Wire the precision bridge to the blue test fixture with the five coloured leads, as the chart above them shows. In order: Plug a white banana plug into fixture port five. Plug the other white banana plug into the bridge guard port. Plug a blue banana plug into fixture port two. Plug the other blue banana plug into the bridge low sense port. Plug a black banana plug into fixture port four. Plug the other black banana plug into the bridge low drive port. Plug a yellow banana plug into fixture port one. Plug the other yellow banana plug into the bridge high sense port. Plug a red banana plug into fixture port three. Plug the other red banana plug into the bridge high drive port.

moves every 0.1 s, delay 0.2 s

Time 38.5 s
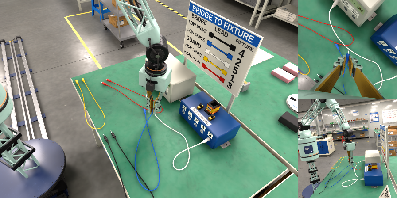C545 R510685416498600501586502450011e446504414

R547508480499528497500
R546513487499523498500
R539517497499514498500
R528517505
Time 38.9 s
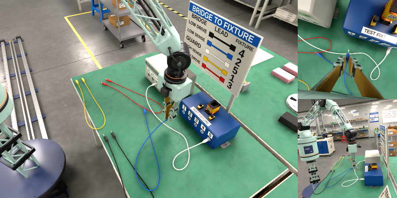C545 R529687407498600501557502418011e451519409

R516512507
R508508505
R504503502
R502501501
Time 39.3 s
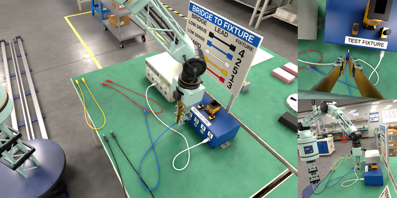C545 R540693408499600500550501414011e454529411

hold
hold
hold
R503500502
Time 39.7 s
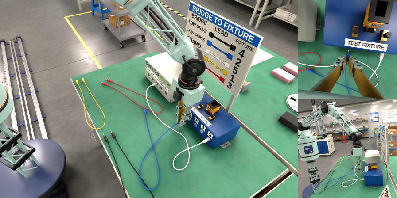C545 R540693409500600500551500414011e454529411

R506500504
R507500504
R507501504
R508500504
R509500505500501499500
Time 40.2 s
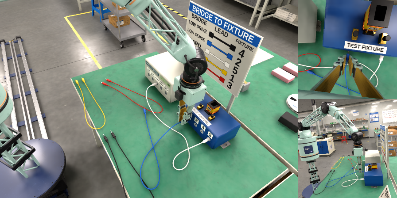C545 R543693410499600500551500414011e455531412

R510500506
R510500506
R509500505500500499500
R509500505
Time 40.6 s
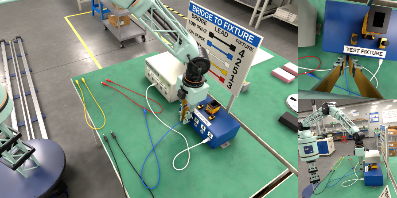C545 R545693411499600500550500413011e455534413

hold
hold
R503500501
R501500500
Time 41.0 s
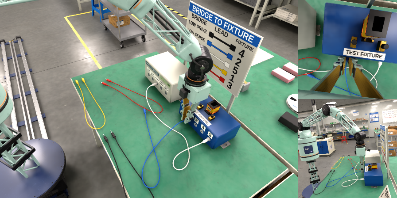C545 R547693412499600500550500413011e455535413

R500500500
R499500500
hold
hold
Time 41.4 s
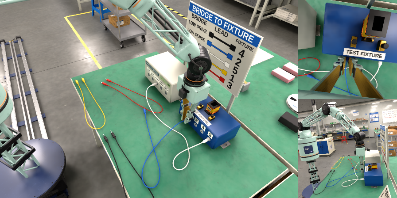C545 R546693412500600500550500413011e455534413

R499500500500500500516
hold
hold
hold
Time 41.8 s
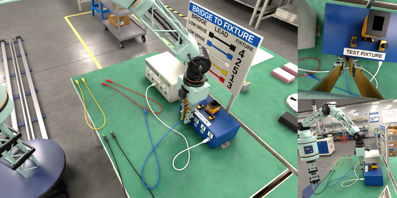C545 R546693412500600500550500413014e455534413

hold
hold
R499495500
R498486499
R491477502
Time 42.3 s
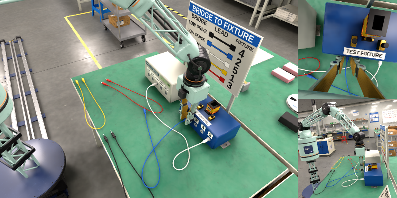C545 R546693412500600500550500413027e455533413

R481474507500499501500
R470479514500493501500
R464488519500482501500
R461496522500474501500
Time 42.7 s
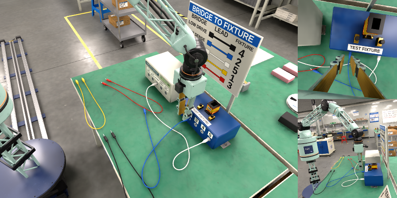C545 R539684415501600500553500415027e451519415

R461499522500469502500
R462499521500468502500
R462499521500468502500
R462500521500468502500
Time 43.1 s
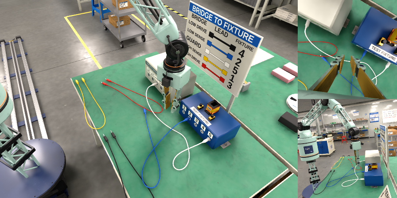C545 R523682423502600500583498444027e447506421

R462500522500467502500
R463501522500467502500
R463504521500468502500
R466507519500474502500
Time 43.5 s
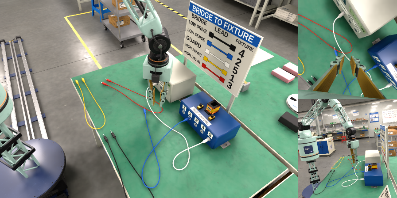C545 R507682432502600500599498489027e443498427

R471511515500482502500
R481512510500491502500
R491511505
R498507502
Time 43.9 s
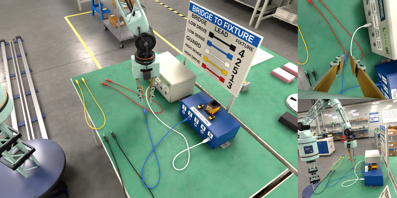C545 R495686439501600500598499517027e441496433

R500503500501500501500
hold
hold
hold
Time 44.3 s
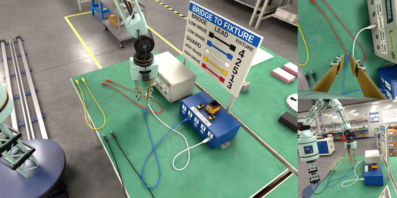C545 R494688439500600500598500518027e442498433

R501504494500500500493
R502510487
R503517478
R504522474
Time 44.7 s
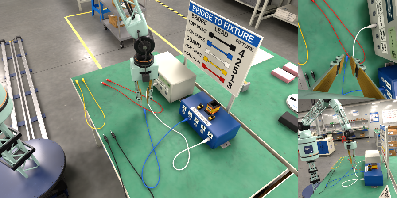C545 R495690437500600500598500518020e443499431

R503524478
R502522487
R500517496
R499513502
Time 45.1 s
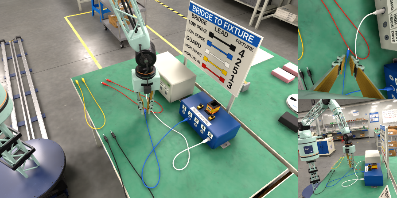C545 R496699428499600501598501518020e447507424

R499508508
R498503511
R498501511
R498501509
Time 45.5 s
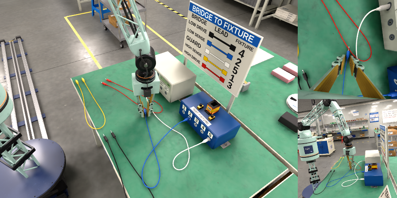C545 R496703431500600500598500518020e448510427

hold
hold
hold
R500500500500500500479
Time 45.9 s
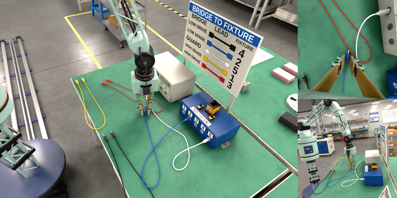C545 R495703433500600500598500518020e448510429

hold
hold
hold
hold
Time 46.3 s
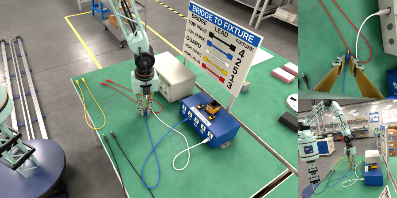C545 R495703433500600500598500518012e448510429

hold
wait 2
R500491500
R500480501500501500500
R499467505500507500500
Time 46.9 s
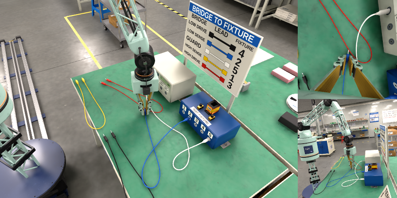C545 R495702433500600500598500518011e447509429

R498462512500514501500
R496468525500523502500
R494477537500529502500
R493490545500531501500
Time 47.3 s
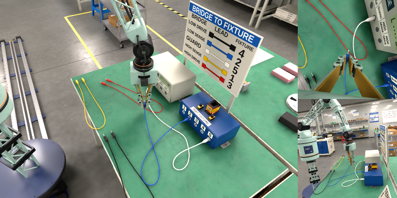C545 R494688438501600500600499498011e442497432

R492496546500531501500
R492500546500531500500
R493501547501532500500
R493501547501532500500
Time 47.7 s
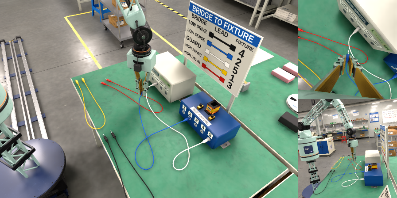C545 R491685457500600499589499454011e439495446

R494503547501531500500
R500508546501528500500
R507513543501523500500
R514516532502513500500
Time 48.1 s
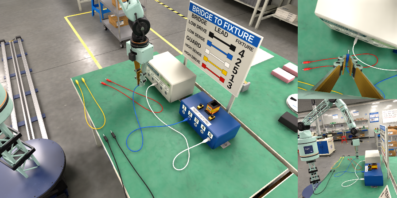C545 R489687476500600499560499420011e436498460

R517515520502505500500
R514511509
R508507504
R503502501
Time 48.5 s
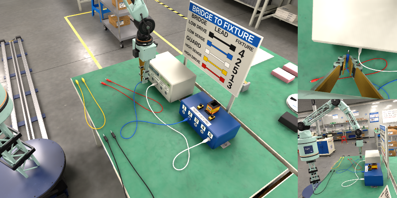C545 R494693486498600499550500413011e438507466

R502500500
hold
hold
hold
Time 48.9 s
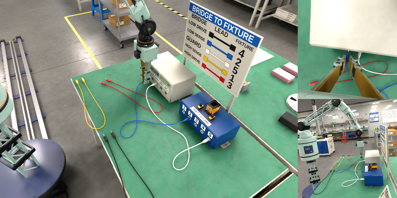C545 R495694486499600500550500413011e439508466

R503499502
R506499503
R508500504
R507500504
R507500504500500499500
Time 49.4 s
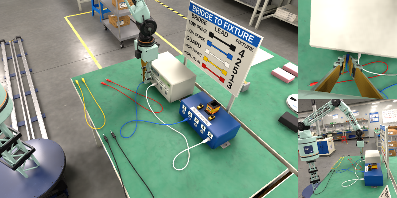C545 R497693487499600500550500413011e439509466

R509500505
R510500505
R511500506
R509500505
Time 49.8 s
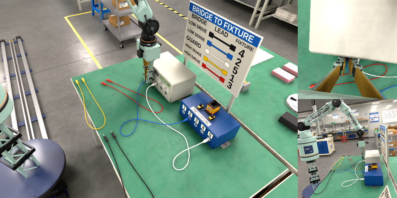C545 R500693489499600500550500414011e439511467

R509500504
hold
hold
R503499501
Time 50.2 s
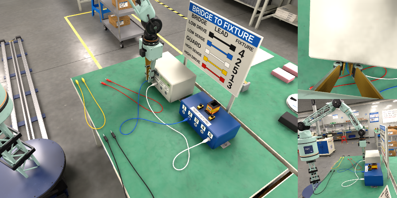C545 R502693490498600499550500414011e440512468

R501499500
R500499499
R499499499
R498499499
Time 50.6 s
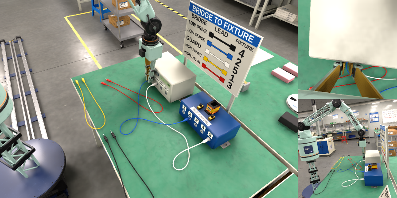C545 R501693490500600500550500414011e439511467

hold
hold
R499499499500500500516
hold
hold
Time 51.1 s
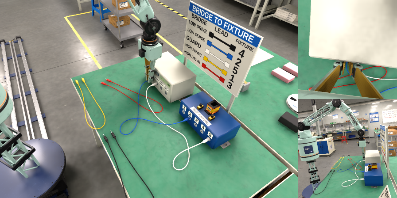C545 R501694490500600500550500414011e439511467

hold
hold
hold
R499495499
R498486498
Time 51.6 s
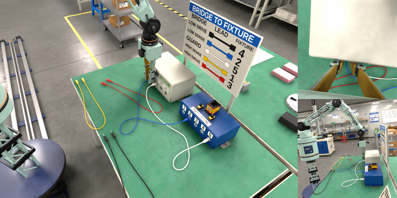C545 R501693490500600500550500414027e439511467

R493478492
R487475482
R480480469500496501500
R475488458500489501500
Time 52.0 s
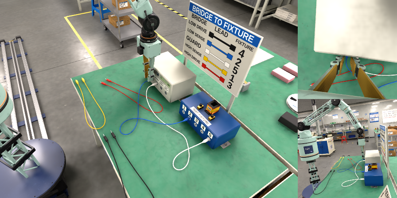C545 R498686486501600500550499413027e437502465

R472496451500481501500
R471499449499475501500
R471500449499472502500
R471500450499471502500
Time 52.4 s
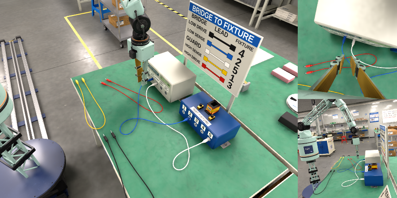C545 R488683467502600501570499428027e435492453

R471500449499471502500
R471499450499471501500
R471499450499471501500
R471500450498471501500
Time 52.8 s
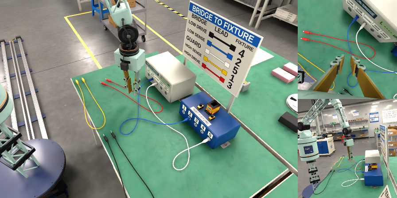C545 R476682446501600501593499464027e435487438

R471500450498471501500
R471499451499471502500
R471500450499471502500
R472500450499471501500
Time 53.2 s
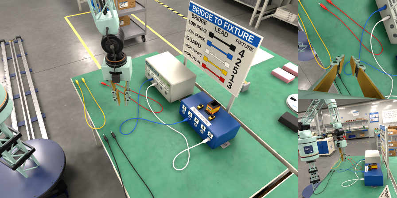C545 R464682425501600501600499506027e435483422

R471502450499472501500
R471504451499474501500
R475508457499480501500
R481512468499489501500
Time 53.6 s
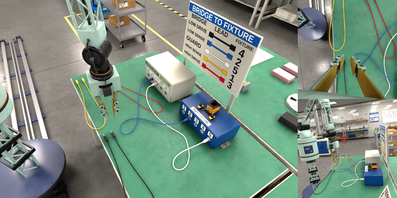C545 R452683403501600501589499545027e434481404

R488513480500496501500
R495511491500499501500
R500506498
hold
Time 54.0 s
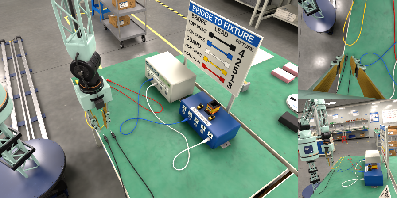C545 R446687394500600500584500554027e435485395

R501500500
hold
hold
R502505497
R504512494
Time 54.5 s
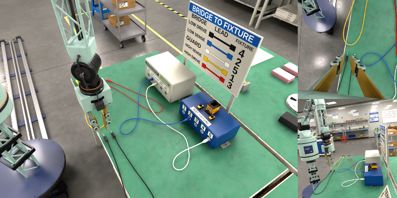C545 R446688394500600500584500554027e436486395

R506521490
R508526488
R506526489
R504523493500501499500
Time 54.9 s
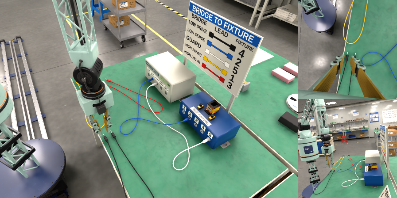C545 R448694391499600500584500554027e439493392

R502516497
R502509499
R501503500
hold
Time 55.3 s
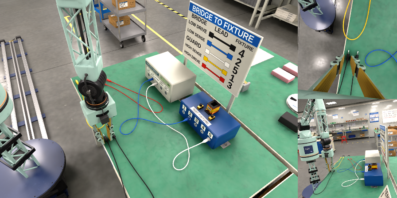C545 R450703388500600500585500553027e442500389

hold
R500500500500500500473
hold
hold
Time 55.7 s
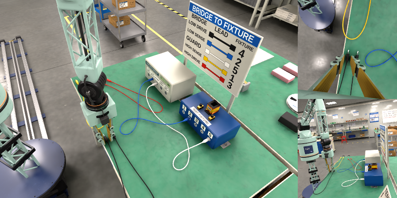C545 R450703388500600500585500553027e442501389

hold
hold
hold
hold
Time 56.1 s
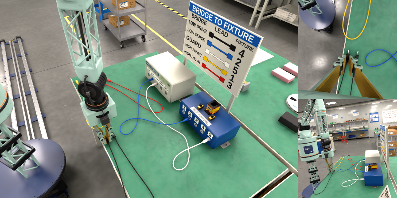C545 R450703388500600500585500553011e442501389

hold
R500490500
R501480500
R506467500500503500500
R513462499500508501500
R529467498500516501500
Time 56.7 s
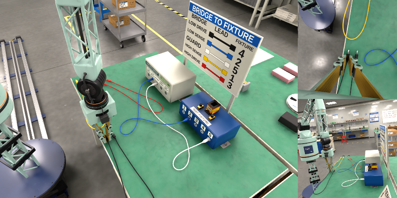C545 R450697388501600500585499553011e439493390

R544477497500522501500
R555490496500527501500
R558497496500528500500
R558501496500528498500
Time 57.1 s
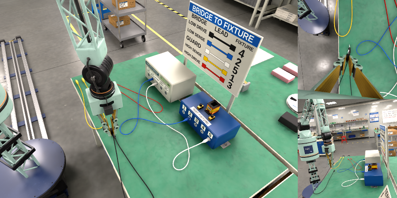C545 R464685387499600500595501530011e436487393

R558502496500528498500
R558501495499528497500
R558501496499528497500
R558501496499528497500
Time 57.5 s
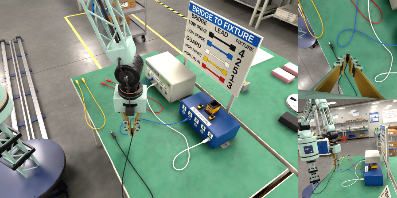C545 R488685386497600500599503489011e440495393

R557501496500529497500
R558502496500529497500
R558502496499528497500
R558502497499528497500
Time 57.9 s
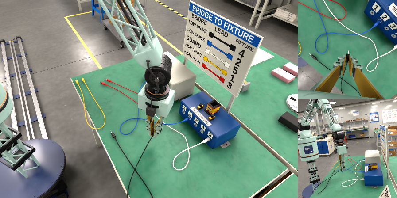C545 R511685384498600500586502449011e446507394

R558504498499527497500
R557508501499522497500
R553514505499516497500
R542518508500509497500
